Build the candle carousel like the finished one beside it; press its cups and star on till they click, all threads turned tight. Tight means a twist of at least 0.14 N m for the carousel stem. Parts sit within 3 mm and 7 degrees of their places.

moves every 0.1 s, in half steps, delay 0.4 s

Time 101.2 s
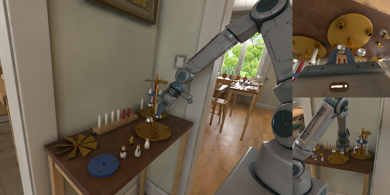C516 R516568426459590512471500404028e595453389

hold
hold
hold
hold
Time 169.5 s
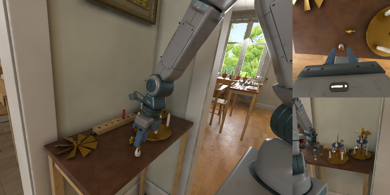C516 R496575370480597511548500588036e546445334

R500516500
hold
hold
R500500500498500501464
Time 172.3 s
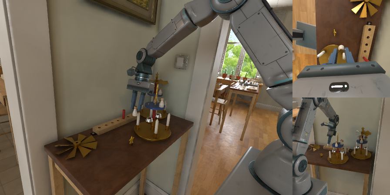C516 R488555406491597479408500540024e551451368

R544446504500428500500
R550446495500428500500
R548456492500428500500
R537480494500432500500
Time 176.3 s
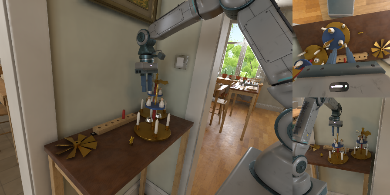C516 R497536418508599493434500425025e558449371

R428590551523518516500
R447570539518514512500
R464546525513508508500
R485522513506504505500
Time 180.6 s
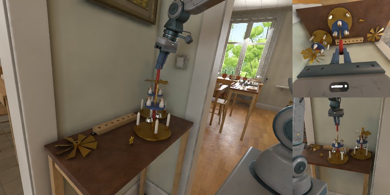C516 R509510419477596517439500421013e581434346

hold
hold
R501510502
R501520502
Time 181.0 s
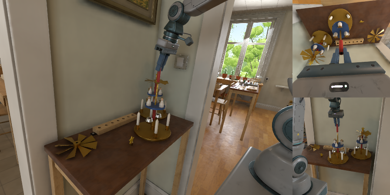C516 R510511419478596516440500420013e581434346

R501526502
R500530500
R500554500
R500580500
R500594500
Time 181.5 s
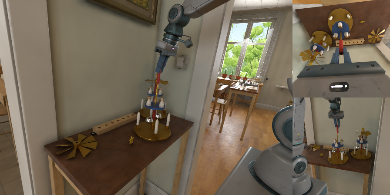C516 R510513419478596517440500420013e581434347

R500590500
R500570500
R500546500
R502522499
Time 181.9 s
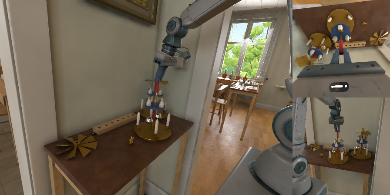C516 R510526419478596516440500420013e579435350

hold
hold
hold
R500500500500500500512
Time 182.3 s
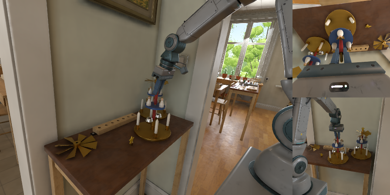C516 R510539419478596516440500420013e576437355

hold
hold
hold
hold
hold
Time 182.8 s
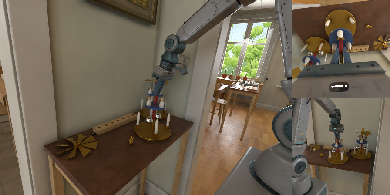C516 R510539419478596517440500420024e576437355

R500470500
R500436500
R499398498498500497500
R493390493495500493511
R460426477493500493500
R427480457492500491500
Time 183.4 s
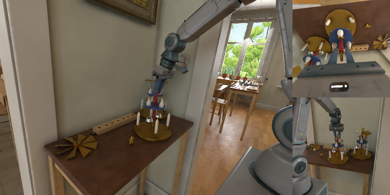C516 R510535419478596517440500420025e576437355

R408538447493500490500
R408570447494500492500e441526541
R411584447495500493500
R412586449495500496500
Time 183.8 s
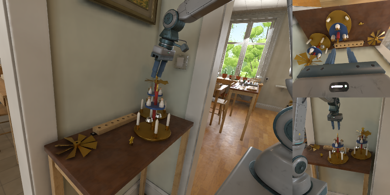C516 R505518416481597513440499420036e578435350

R411586447497500495500
R411586447495500493500
R412584449495500493500
R412586449494500495500
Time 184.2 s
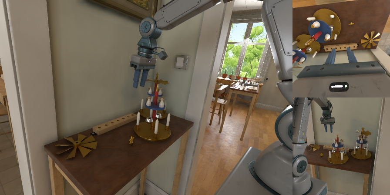C516 R489529406487599510439500420036e566440357

R412584449495500496500
R411584447495500496500
R411584447497500495500
R412584449497500495500
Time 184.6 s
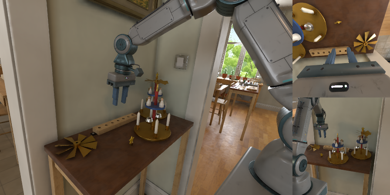C516 R471547395492599506439500420036e549450362

R417580453497500495500
R425572457495500496500
R443554466
R463534477497498499500
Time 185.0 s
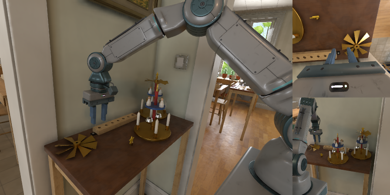C516 R452564384496600503439500421036e530465363

R483514490
R495504496500500500500
hold
hold
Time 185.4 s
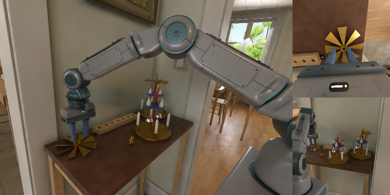C516 R436580375500600500439500421036e516483361

R501500502
hold
hold
hold
R500508500
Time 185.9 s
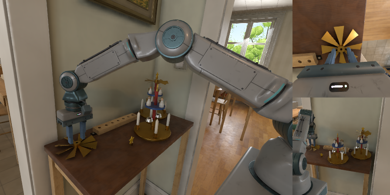C516 R435581374500600500440500420036e514486360

R500518500
R500522500
R500516500
R500508500
hold
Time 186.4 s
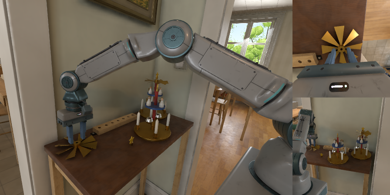C516 R435581374500600500440499420036e514486360

hold
R500500500500500500464
hold
hold
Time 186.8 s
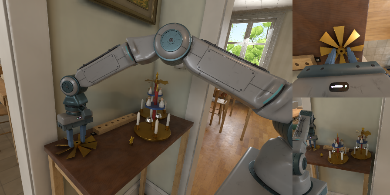C516 R435585374500600500440500420036e513488360

hold
hold
hold
hold
hold
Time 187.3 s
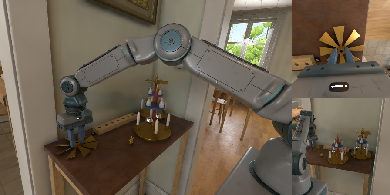C516 R435585374500600500440500420025e513488360

R500466500500510500500
R501428502500520500500
R509388506500534500500
R522374511500544500500
R547374526500550500500
R574388541500550500500
R594408557500550500500
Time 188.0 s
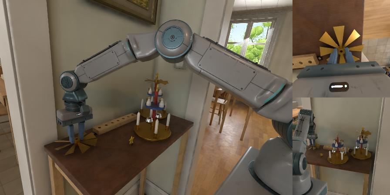C516 R435581374500600500436500423025e515484359

R604420560499548498500
R608428562499548498500
R608428562499546498500
R608428562500546500500
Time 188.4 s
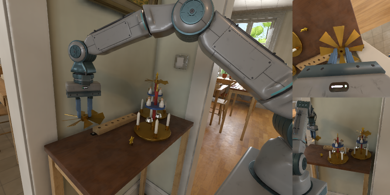C516 R444554379499600500413499450025e525468358

R608426562500546500500
R608426562500546500500
R609426564499546498500
R608428562499548498500
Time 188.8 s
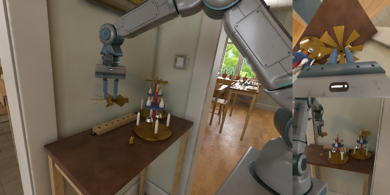C516 R465539392499600500402499482025e542453357

R605434562499548498500
R600460558502552499500
R589492553502556499500
R557522534500544500500
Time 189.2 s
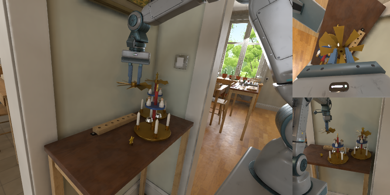C516 R487524405499600500401499514025e557443355

R525536515499528498500
R505530504499514498500
R500512500
hold
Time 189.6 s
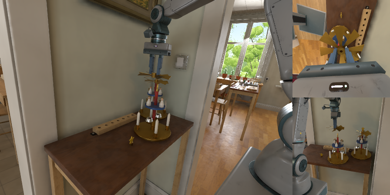C516 R505515415499600500411499545025e566439353

hold
hold
hold
hold
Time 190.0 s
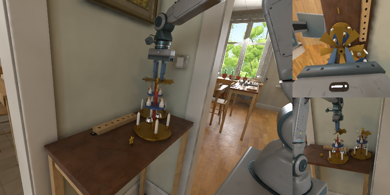C516 R510521419500600499421500561025e566439354

R500508500
R499516498
R499520498
R500520500
R500528500
R500536500
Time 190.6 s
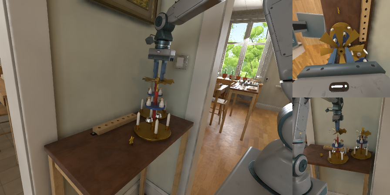C516 R510520418500600499421500561025e566439354

R500536500
R500528500
R500516500
hold
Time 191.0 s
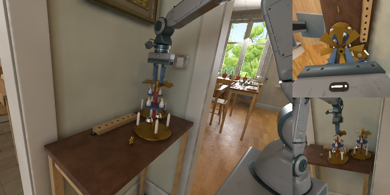C516 R510525418500600500421500561025e565440355

hold
hold
R500500500500500500511
hold
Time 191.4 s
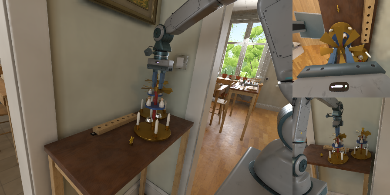C516 R510531418500600499421500561025e564441356

hold
hold
hold
hold
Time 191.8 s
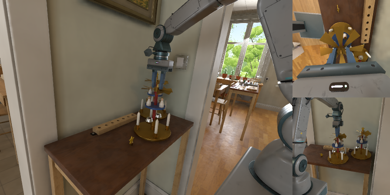C516 R510532418500600500421500561030e564441356

R498470497
R492444488500498500482
R470440455501496502500
R444462422500494500500
R428494401502494499500
R426524398
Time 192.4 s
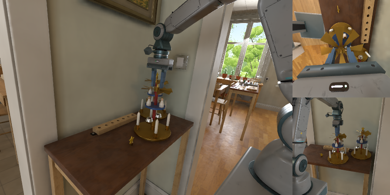C516 R510528418500600499420500561036e564441356

R429554403500496500500
R437572415498496501500e467512498
R456598438498494501500
R476618465
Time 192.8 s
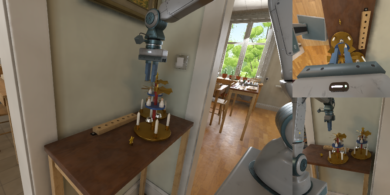C516 R499523402500600500418500558018e565438350

R490632485500496500500
R496634498500496500500
R501626502500496500500
R501614502
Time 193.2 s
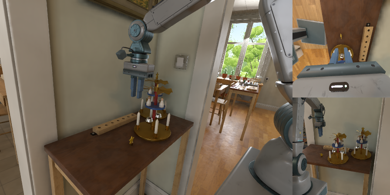C516 R488539387500600500416500555018e558441348

R500586500500498500500
R500556500
R500526500501498502500
hold
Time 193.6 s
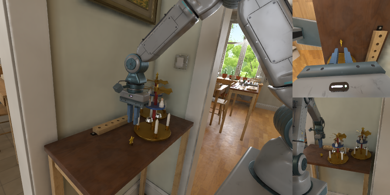C516 R487566386500600500415500553018e547448354

hold
hold
hold
R503518501
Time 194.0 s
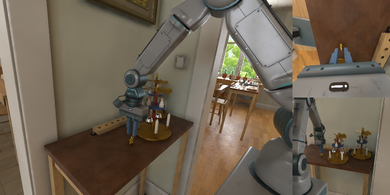C516 R487576386500600500415500552018e540453357

R503534501
R501542502
R500534500
R500520500
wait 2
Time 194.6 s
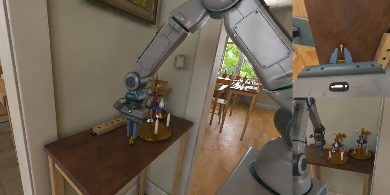C516 R487579386500600500415500552018e539455358

R500498500500500500482
hold
hold
R500500500
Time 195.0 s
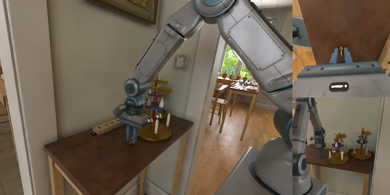C516 R487584386500600500415500552018e536457359

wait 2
R500468500
R500432500500502500500
R500392500
R500372500500504500500
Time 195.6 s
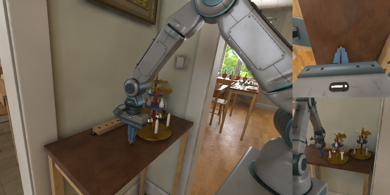C516 R487584386500600500415500552002e536457359

R500360500500504500500
R503358501499504498500
R506360508499504498500
R512366518500504500500
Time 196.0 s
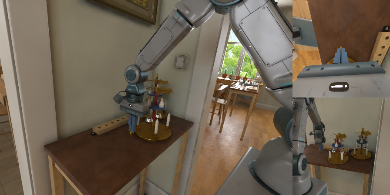C516 R487569386499600500415499553002e542452356

R531380542500504500500
R551398567500504500500
R565422591499506498500
R572440601
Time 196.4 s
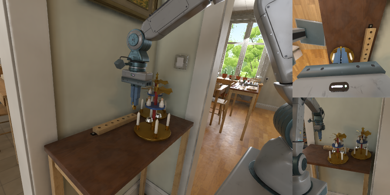C516 R488540387500600500417500555002e555442349

R573460603500504500500
R569476594500504500500
R548502567500504500500
R525522536
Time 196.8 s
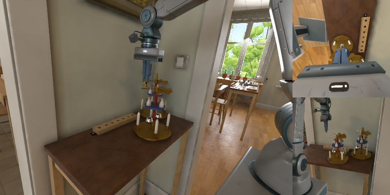C516 R498520401500600500419500558002e564438348

R508522512
hold
hold
R500500500
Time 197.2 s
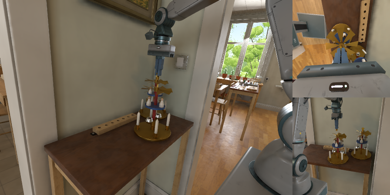C516 R509516417499600499420500560002e567439353

hold
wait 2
R500510500500502500500
R500518500
R500522500
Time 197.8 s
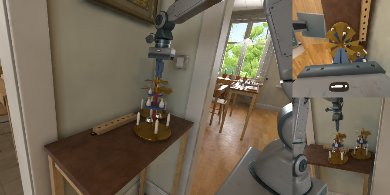C516 R510519418500600500420500560002e567439354

R500518500
R499512498
hold
hold
hold
